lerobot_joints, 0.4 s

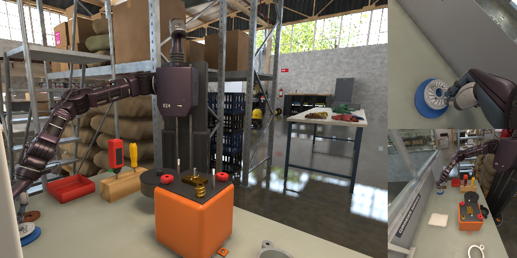R joints 74 42 -110 62 55 -30 61, 622 -304 48, 0 0 -100, 98 -19 0, 1, tips 12 31 105, 20 42 106, 6 47 105, -8 34 53, -18 33 48. Torso joints 672. Base. Camera 1028 301 409, -96 -22 -18, -22 98 0
{"j1.pos": 74.3, "j2.pos": 41.8, "j3.pos": -110.4, "j4.pos": 61.5, "j5.pos": 55.3, "j6.pos": -30.2, "j7.pos": 61.4, "grip.pos": 1, "thumb_x.pos": 12.1, "thumb_y.pos": 31.3, "thumb_z.pos": 104.8, "index_x.pos": 19.7, "index_y.pos": 42.5, "index_z.pos": 105.6, "middle_x.pos": 5.7, "middle_y.pos": 47.1, "middle_z.pos": 105.0, "ring_x.pos": -8.1, "ring_y.pos": 33.8, "ring_z.pos": 52.7, "little_x.pos": -17.7, "little_y.pos": 33.0, "little_z.pos": 47.9, "t1.pos": 671.6, "forward.pos": 0.0, "left.pos": 0.0, "turn_left.pos": 0.0}

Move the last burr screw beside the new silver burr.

{"j1.pos": 74.1, "j2.pos": 41.5, "j3.pos": -110.5, "j4.pos": 60.4, "j5.pos": 56.4, "j6.pos": -29.7, "j7.pos": 60.2, "grip.pos": 0, "thumb_x.pos": 12.7, "thumb_y.pos": 35.5, "thumb_z.pos": 103.9, "index_x.pos": 20.0, "index_y.pos": 44.0, "index_z.pos": 105.6, "middle_x.pos": 5.5, "middle_y.pos": 45.4, "middle_z.pos": 104.5, "ring_x.pos": -8.2, "ring_y.pos": 33.8, "ring_z.pos": 52.9, "little_x.pos": -17.6, "little_y.pos": 33.0, "little_z.pos": 48.5, "t1.pos": 671.6, "forward.pos": 0.0, "left.pos": 0.1, "turn_left.pos": 0.0}
